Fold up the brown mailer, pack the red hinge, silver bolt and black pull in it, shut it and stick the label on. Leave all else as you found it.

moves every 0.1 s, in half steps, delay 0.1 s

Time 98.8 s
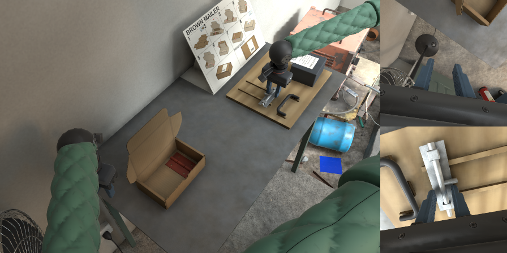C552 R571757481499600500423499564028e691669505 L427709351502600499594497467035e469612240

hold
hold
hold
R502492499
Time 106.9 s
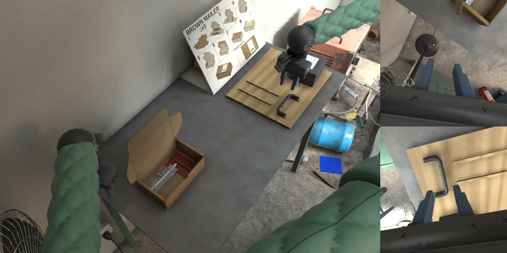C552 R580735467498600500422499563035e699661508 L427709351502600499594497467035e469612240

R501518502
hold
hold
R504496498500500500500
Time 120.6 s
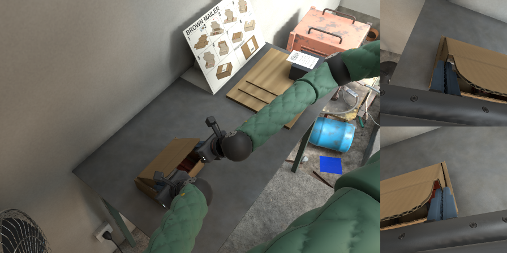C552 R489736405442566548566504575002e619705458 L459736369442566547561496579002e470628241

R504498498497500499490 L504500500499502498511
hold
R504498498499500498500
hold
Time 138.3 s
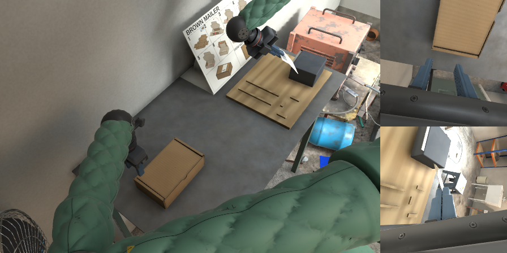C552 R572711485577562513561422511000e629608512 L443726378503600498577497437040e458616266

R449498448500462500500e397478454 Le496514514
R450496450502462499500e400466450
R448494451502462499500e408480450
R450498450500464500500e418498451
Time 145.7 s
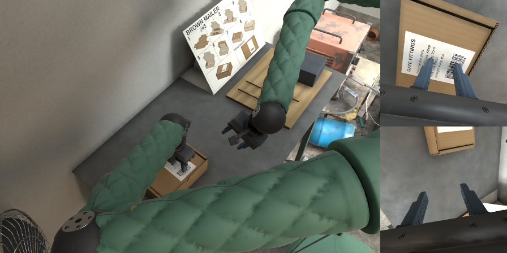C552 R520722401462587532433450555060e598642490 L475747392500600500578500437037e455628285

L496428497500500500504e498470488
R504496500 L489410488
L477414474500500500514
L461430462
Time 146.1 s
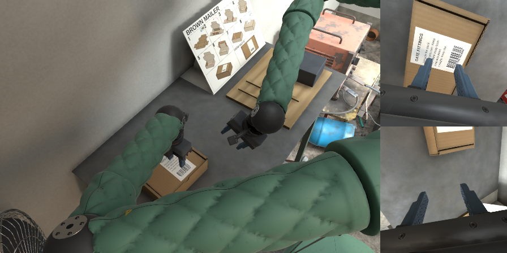C552 R519723401462587532433450555060e599642490 L473736392500600500577500437041e455623280

L447440454500500500509
L441446451
L443450451498500501510
L443452451e513478454
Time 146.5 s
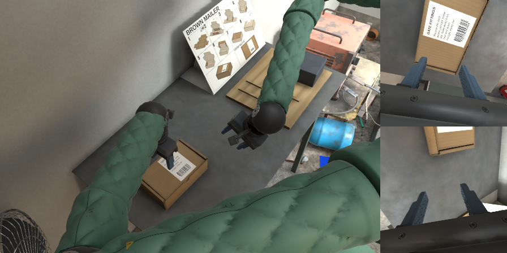C552 R520722401462587532433450555060e599642490 L462722382500600501578501437060e458617266

L445452455e513478461
L467468470
L491486487500500500500
hold
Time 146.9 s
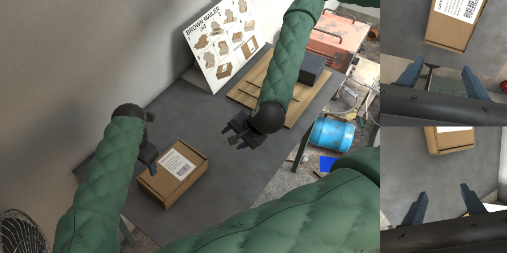C552 R520722401462587532433450555060e599641490 L451714373500600500578500437070e461613256

hold
hold
hold
hold
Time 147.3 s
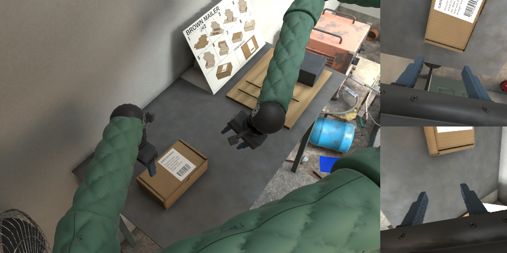C552 R520723401462587532433450555060e599642490 L451714373500600500577500437070e461613255

hold
hold
L503496501
hold
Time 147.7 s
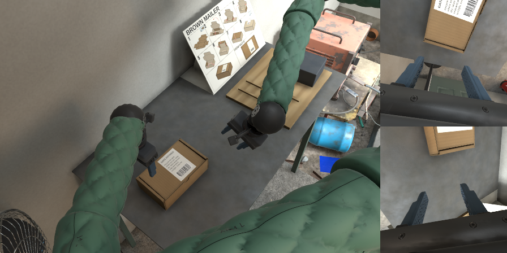C552 R520723401462587532433450555060e599642490 L451714373500600500577500437070e461613255

hold
hold
hold
hold
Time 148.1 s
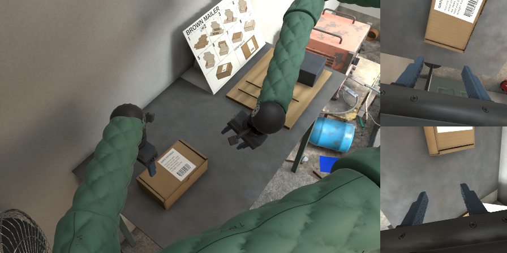C552 R520723401462587532433450555060e599642490 L451714373500600500577500437070e461613255

done
